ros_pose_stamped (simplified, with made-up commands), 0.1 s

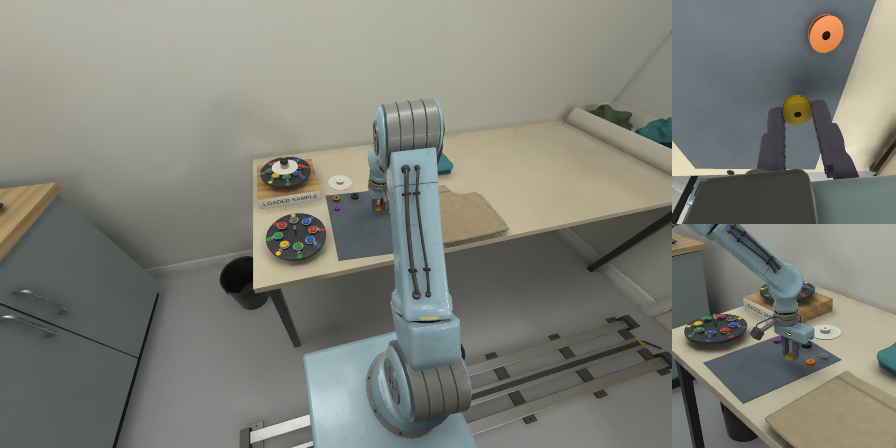R 588 -112 53, 1 -1 -100, 18 -98 1, 23. Camera 17 167 639, 65 -15 -74, -23 -97 0
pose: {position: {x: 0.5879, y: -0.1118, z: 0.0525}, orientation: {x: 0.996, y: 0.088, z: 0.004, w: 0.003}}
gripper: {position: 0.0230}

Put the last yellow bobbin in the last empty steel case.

pose: {position: {x: 0.5875, y: -0.0672, z: 0.0673}, orientation: {x: 0.995, y: 0.096, z: 0.003, w: 0.003}}
gripper: {position: 0.0000}
